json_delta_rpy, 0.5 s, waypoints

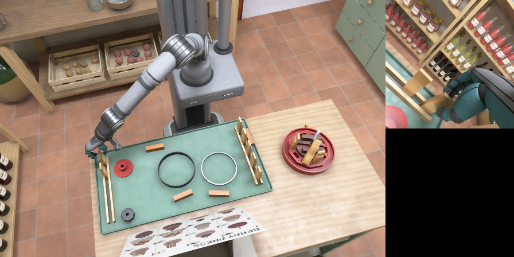R 340 -454 99, 0 0 -100, 0 -100 0, 25, tips 12 21 105, 20 58 106, 6 58 105. Base. Camera 943 -174 1128, -51 8 -85, 23 97 -5

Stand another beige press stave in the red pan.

{"arm": {"position": {"x": 0.0, "y": 0.0, "z": -0.1}, "grip": 0.04, "thumb": {"thumb_x": 1.5, "thumb_y": 14.2, "thumb_z": -0.8}, "index": {"index_x": -0.8, "index_y": -6.8, "index_z": -0.1}, "middle": {"middle_x": -2.1, "middle_y": -9.9, "middle_z": -0.8}}, "base": {"forward": 0.0, "left": -0.3, "turn_left": 0.0}}
